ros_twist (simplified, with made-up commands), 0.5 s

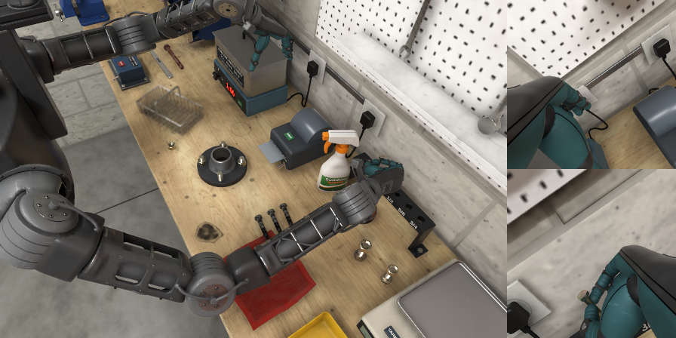R 797 -298 136, 48 77 -41, 85 -53 0, 0, tips 18 36 106, 19 53 108, 6 45 63, -10 38 59. L 657 42 280, 0 0 -100, -100 0 0, 96, tips 15 12 123, 21 -106 124, 4 -106 125, -13 -107 122. Base. Camera 205 -674 865, 31 55 -78, 88 -48 1

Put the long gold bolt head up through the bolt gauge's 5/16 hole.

right_twist: {linear: {x: 0.000, y: 0.000, z: -0.011}, angular: {x: 0.00, y: 0.00, z: 0.00}}
right_gripper: {position: 0.000}
right_thumb: {thumb_x: 0.000, thumb_y: 0.000, thumb_z: 0.000}
right_index: {index_x: 0.000, index_y: 0.000, index_z: 0.000}
right_middle: {middle_x: 0.000, middle_y: 0.000, middle_z: 0.000}
right_ring: {ring_x: 0.000, ring_y: 0.000, ring_z: 0.000}
left_twist: {linear: {x: 0.000, y: 0.000, z: 0.000}, angular: {x: 0.00, y: 0.00, z: 0.00}}
left_gripper: {position: 0.096}
left_thumb: {thumb_x: 0.000, thumb_y: 0.000, thumb_z: 0.000}
left_index: {index_x: 0.000, index_y: 0.000, index_z: 0.000}
left_middle: {middle_x: 0.000, middle_y: 0.000, middle_z: 0.000}
left_ring: {ring_x: 0.000, ring_y: 0.000, ring_z: 0.000}
cmd_vel: {linear: {x: 0.000, y: 0.000}, angular: {z: 0.000}}
